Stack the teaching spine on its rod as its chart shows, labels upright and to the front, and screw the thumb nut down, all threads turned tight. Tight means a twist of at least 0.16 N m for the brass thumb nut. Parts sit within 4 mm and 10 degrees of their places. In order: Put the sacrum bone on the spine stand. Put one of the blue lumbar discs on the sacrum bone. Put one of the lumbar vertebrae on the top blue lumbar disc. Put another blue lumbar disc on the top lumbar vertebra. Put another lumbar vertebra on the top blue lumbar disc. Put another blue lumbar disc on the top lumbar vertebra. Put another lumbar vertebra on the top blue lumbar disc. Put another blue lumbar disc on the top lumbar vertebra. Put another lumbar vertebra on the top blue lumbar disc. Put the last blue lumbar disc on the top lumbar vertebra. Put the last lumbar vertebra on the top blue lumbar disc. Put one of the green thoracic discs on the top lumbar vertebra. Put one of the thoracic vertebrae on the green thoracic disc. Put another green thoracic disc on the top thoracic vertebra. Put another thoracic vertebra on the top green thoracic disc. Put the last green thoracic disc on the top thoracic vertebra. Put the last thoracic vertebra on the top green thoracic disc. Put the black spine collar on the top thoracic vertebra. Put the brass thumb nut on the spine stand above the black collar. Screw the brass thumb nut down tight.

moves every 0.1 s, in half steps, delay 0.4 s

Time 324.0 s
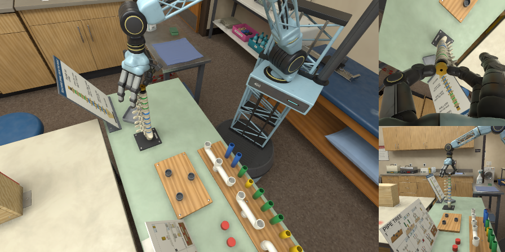C551 R461636409500600500430500429022t500475657i530595676m500521660r470595676e565530440

R497504502500588500500e507508467
R498504504500588500500
R498504504500588500500
R498504504500588500500
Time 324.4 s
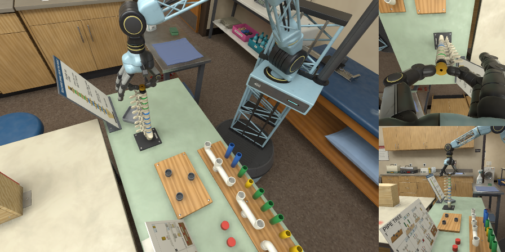C551 R461636409500600500401500488022t500475657i530595676m500520660r470595676e567531434

R499504503500588500500
R499504503500590500500
R499504503500590500500
R499502503500590500500
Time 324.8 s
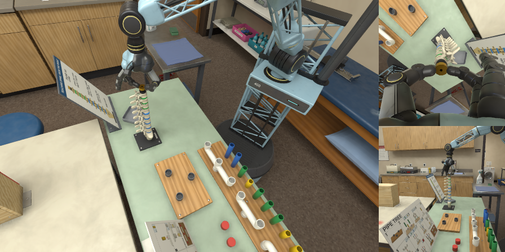C551 R461636409500600500411500545022t500475657i530595676m500520660r470595676e569532427

R500500504500588500500
R500500504502588499500
R501498502502588499500
R501498502500588500500e510518463
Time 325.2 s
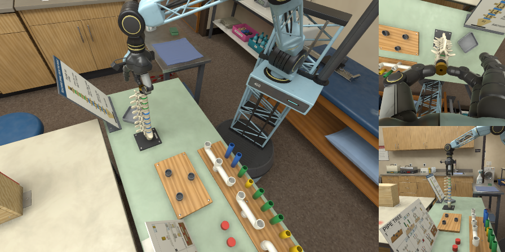C551 R461636409500600500459500591022t500475657i530595676m500520660r470595676e571534421

R501496502500588500500
R501496502502584499500
R501496502501554502500
Rt500513494m500479488
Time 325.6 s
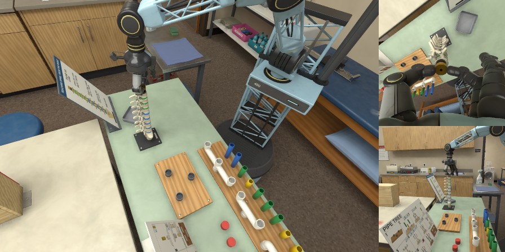C551 R461636409500600499533501594022t500475657i530595676m500520660r470595676e572537414

R499496503500502500500
hold
R501498502t500510496m500483491
Rt500504498m500493497
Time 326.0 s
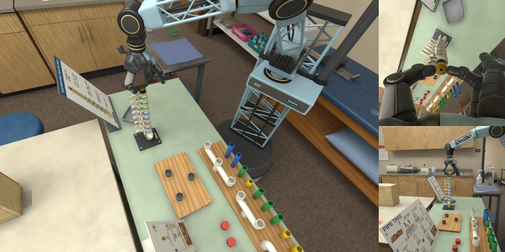C551 R461635409499600500562501579021t500475657i530595676m500520660r470595676e574539410

Rt500499500m500500501
Rm500501500
hold
Rt500499499m500501499
Rt500498499m500502499
Rt500495500i500509496m500507499r500508496
Rt500495501i500517491m500506500r500516491
Rt500497500i500520488m500504500r500517491
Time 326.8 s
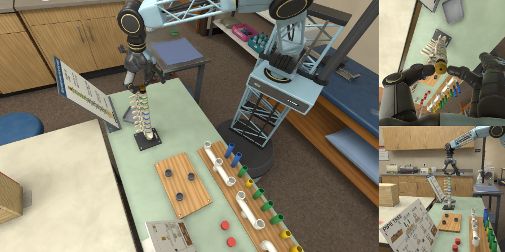C551 R461635410500600500561500579026t500472657i530595676m500522660r470595676e574539410

R500500500500496500500t500501500i500519486r500516490
R498500501500466500500i500513490r500514490
R498500501500430500500i500510492r500511491
R498500501500412500500r500508493
R499500498500408500500i500503497
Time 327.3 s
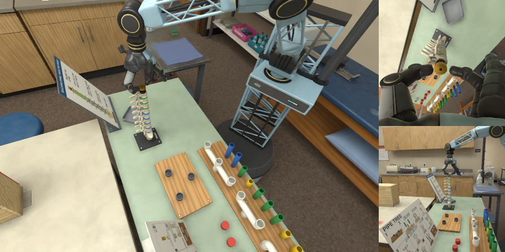C551 R461635410500600500561500580035t500469657i530614665m500527660r470613667e573539410

R499500498500408500500
R497500499500408500500i500501499r500501499
R499498498500410500500
R499500498500410500500
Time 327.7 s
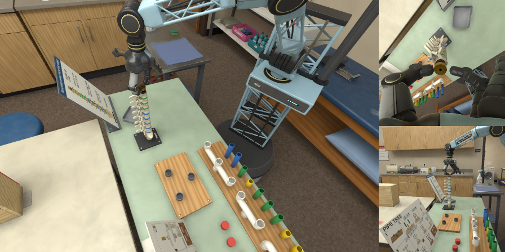C551 R461635410500600500513500599033t500470657i530623658m500527660r470623658e572536416

R500500500500412500500
R500498500500412500500
R501498497500412500500
R499500498500414500500
